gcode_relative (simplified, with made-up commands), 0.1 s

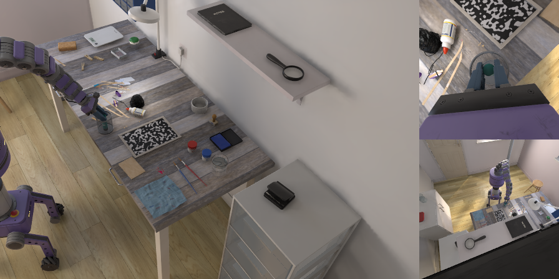R 619 183 95, 60 -11 -79, -17 -99 1, 24. Base. Camera 812 -1352 1538, 16 66 -73, 98 -17 6

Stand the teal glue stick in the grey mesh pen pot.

G91 G1 X0.2 Y0.2 Z0.9 A0.3 B0.1 C0.0 S34.0
